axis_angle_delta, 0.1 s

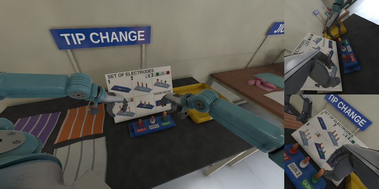R 548 135 133, 8 23 -97, 49 84 24, 31, tips 15 24 124, 21 69 125, 5 70 125. L 372 319 158, 0 0 -100, -95 31 0, 40, tips 15 -20 124, 21 -74 125, 4 -74 125. Base. Head 31 39. Camera 145 45 543, 66 41 -63, 52 -85 0

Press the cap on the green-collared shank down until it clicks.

right position: 0.1 0.0 0.2; rotation: 0.94 -0.14 -0.31 3.2; gripper: 3.1; thumb: 0.0 0.0 0.0; index: 0.0 0.0 0.0; middle: 0.0 0.0 0.0
left position: 0.0 0.0 0.0; gripper: 4.0; thumb: 0.0 0.0 0.0; index: 0.0 0.0 0.0
base: 0.0 0.0 0.0
